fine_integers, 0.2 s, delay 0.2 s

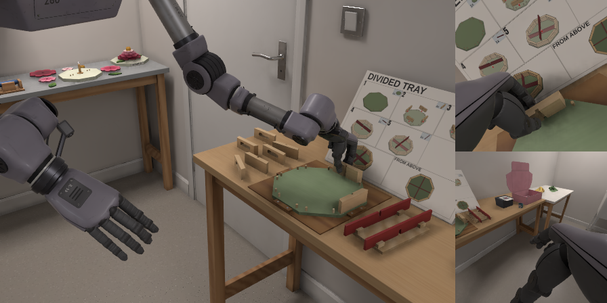R 379 -203 180, 0 50 -86, 100 0 0, 96, tips 15 -12 123, 26 105 124, 5 106 125, -16 106 122, -40 102 103. L 536 469 37, 4 2 -100, -30 -95 -3, 11, tips 15 -31 125, 21 -56 126, 5 -57 125, -12 -42 56, -28 -39 51. Base. Camera 879 -606 610, -51 74 -43, 82 57 -1
37919,-20297,18039,-19247,-19201,-5164,9600,1501,-1207,12306,2592,10546,12443,500,10635,12531,-1610,10621,12173,-3973,10204,10318,53647,46896,3729,-30759,4762,-548,1123,1490,-3056,12452,2123,-5637,12606,500,-5721,12511,-1173,-4231,5555,-2759,-3945,5118,0,0,0

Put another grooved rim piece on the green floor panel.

37918,-20304,18047,-19248,-19203,-5164,9600,1499,-1201,12307,2591,10539,12445,500,10631,12533,-1610,10615,12175,-3972,10200,10320,53547,46705,4051,-30757,4760,-554,1530,1484,-2817,12390,2183,-6040,12596,500,-6120,12497,-1160,-4235,5547,-2736,-3953,5111,6,-1,0
